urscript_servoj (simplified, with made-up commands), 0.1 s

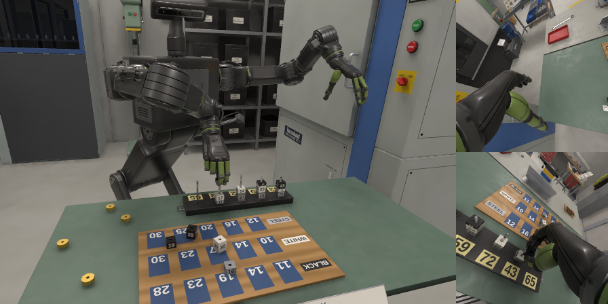R joints 96 13 -113 135 61 -104 153, 324 -67 102, 1 0 -100, 87 -49 1, 19, tips 15 29 124, 24 63 125, 6 63 125, -10 43 55, -22 42 51. L joints 93 65 -63 104 76 -89 36, 501 330 336, 0 0 -100, -100 0 0, 96, tips 15 12 123, 21 -106 124, 4 -106 125, -13 -107 122, -28 -104 102. Torso joints 357. Base. Camera 880 -625 480, -65 68 -34, 72 69 3
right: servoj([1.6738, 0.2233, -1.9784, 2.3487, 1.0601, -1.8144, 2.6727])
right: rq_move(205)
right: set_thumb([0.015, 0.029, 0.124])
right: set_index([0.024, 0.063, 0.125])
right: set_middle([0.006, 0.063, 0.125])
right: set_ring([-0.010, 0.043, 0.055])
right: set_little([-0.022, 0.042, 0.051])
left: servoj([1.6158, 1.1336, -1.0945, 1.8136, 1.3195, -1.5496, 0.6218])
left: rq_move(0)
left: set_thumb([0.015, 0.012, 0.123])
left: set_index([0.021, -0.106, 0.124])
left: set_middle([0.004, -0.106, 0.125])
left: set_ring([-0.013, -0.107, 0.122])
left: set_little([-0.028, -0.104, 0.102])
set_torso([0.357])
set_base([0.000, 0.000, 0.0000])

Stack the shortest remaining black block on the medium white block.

right: servoj([1.6590, 0.2231, -2.0052, 2.3470, 1.0182, -1.7985, 2.6588])
right: rq_move(244)
right: set_thumb([0.017, 0.047, 0.118])
right: set_index([0.022, 0.055, 0.123])
right: set_middle([0.005, 0.054, 0.122])
right: set_ring([-0.010, 0.044, 0.055])
right: set_little([-0.021, 0.042, 0.051])
set_base([0.000, 0.000, 0.0001])
